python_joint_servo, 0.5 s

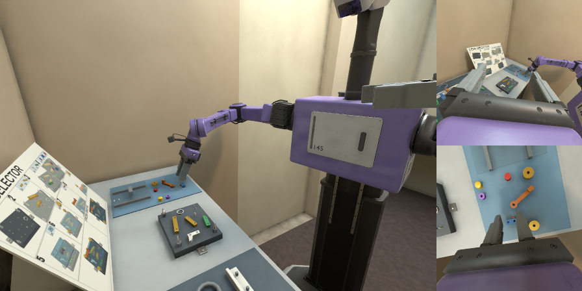R joints 105 103 70 123 -88 -80 -118, 444 -466 54, 41 -11 -91, -26 -96 0, 30. L joints 149 84 56 126 -12 -37 140, 446 145 402, 39 -92 -9, -92 -39 -3, 94. Torso joints 715. Base. Camera 822 230 429, -61 -73 -31, -76 65 -2
right.servo_j([1.836, 1.796, 1.222, 2.148, -1.540, -1.397, -2.054])
right.gripper.move(0.030)
left.servo_j([2.600, 1.467, 0.969, 2.199, -0.202, -0.651, 2.450])
left.gripper.move(0.094)
torso.move(0.715)
base.move(0.000, 0.000, 0.000)

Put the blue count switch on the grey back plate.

right.servo_j([1.825, 1.801, 1.200, 2.148, -1.571, -1.360, -2.069])
right.gripper.move(0.040)
